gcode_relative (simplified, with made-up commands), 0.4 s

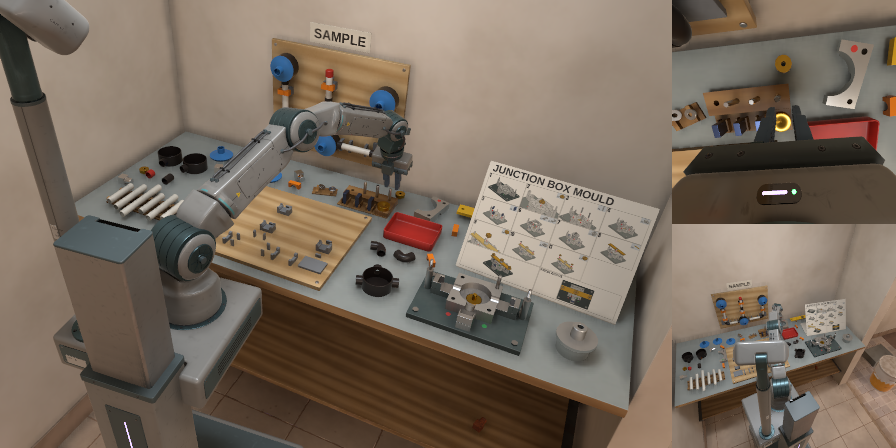R 740 -300 944, 24 -4 -97, -13 -99 1, 23. Base. Camera -753 -588 1868, 78 24 -58, 32 -95 4

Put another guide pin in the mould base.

G91 G1 X7.0 Y6.6 Z-1.1 A-0.2 B0.3 C0.9 S22.8
